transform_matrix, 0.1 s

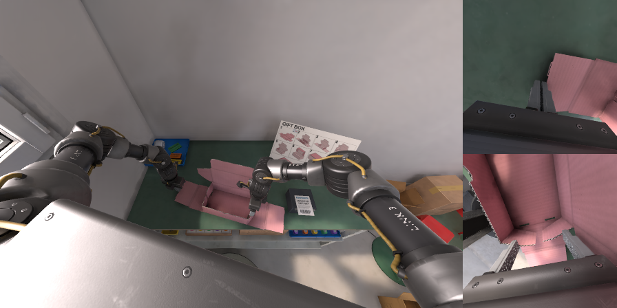R 428 -1 874, 1 1 -100, 100 1 1, 88. L 415 429 815, 0 1 -100, 2 -100 -1, 2. Base. Camera 120 24 1626, 60 18 -78, 29 -96 0
right matrix: -0.007 1.000 0.006 0.428 1.000 0.007 0.006 -0.001 0.006 0.006 -1.000 0.874; gripper: 0.088
left matrix: 1.000 0.019 0.003 0.415 0.019 -1.000 0.006 0.429 0.003 -0.006 -1.000 0.815; gripper: 0.002
base: 0.000 0.000 0.000

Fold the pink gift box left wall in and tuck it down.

right matrix: -0.005 1.000 -0.003 0.427 1.000 0.005 0.003 -0.003 0.003 -0.003 -1.000 0.864
left matrix: 1.000 0.019 0.003 0.417 0.019 -0.996 -0.085 0.417 0.001 0.085 -0.996 0.838; gripper: 0.020
